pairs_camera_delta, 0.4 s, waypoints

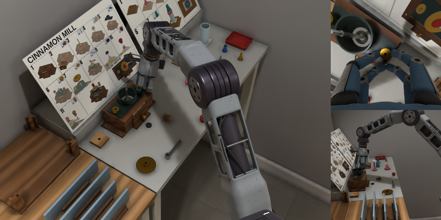R -81 -88 1541, -21 65 73, -1 -75 66, 21, tips 18 -18 146, 18 18 147, -18 7 143, -18 -7 143. Camera 1194, 1 -66 -75

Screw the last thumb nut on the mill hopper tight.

position x=-8 y=-11 z=+10 rotation rx=+0.4 ry=-34.2 rz=-39.2 grip=+3 thumb thumb_x=+0 thumb_y=-2 thumb_z=+0 index index_x=+0 index_y=+2 index_z=+0 middle middle_x=+0 middle_y=+1 middle_z=+0 ring ring_x=+0 ring_y=-1 ring_z=+0
